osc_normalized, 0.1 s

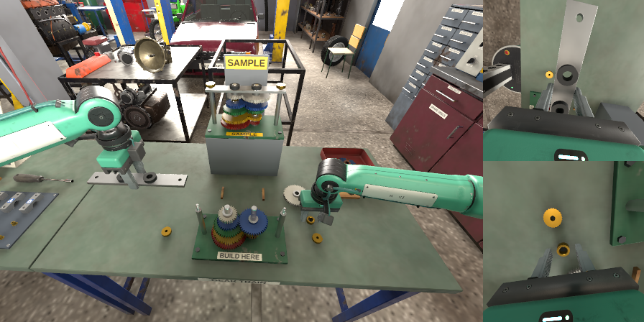R 476 -248 23, 1 0 -100, 7 100 0, 46. L 505 269 208, 0 0 -100, 100 -7 0, 39. Base. Camera 138 -3 606, 73 -2 -68, -3 -100 0

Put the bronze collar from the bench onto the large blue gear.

[0.001, 0.000, -0.007, 0.000, 0.000, 0.000, 0.17, 0.000, 0.000, 0.000, 0.000, 0.000, 0.000, 0.46, 0.000, 0.000, 0.000]
